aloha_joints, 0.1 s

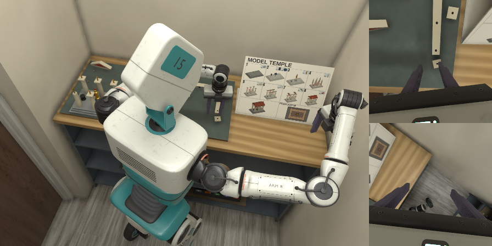R joints 124 70 -99 84 -86 111 -127, 442 -492 1119, 7 -6 -100, -64 -76 0, 128. L joints 88 9 -85 80 85 -96 104, 479 0 936, 1 4 -100, 55 -84 -2, 49. Torso joints 361. Base. Camera -369 -391 2030, 51 34 -79, 57 -82 2
[1.528, 0.150, -1.481, 1.396, 1.489, -1.675, 1.820, 0.38, 2.162, 1.226, -1.725, 1.466, -1.494, 1.935, -2.214, 1.00, 0.361, 0.000, 0.000, 0.000]

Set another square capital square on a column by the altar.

[1.496, 0.107, -1.478, 1.324, 1.472, -1.636, 1.854, 0.38, 2.162, 1.226, -1.725, 1.467, -1.493, 1.935, -2.214, 1.00, 0.361, 0.000, 0.000, 0.000]
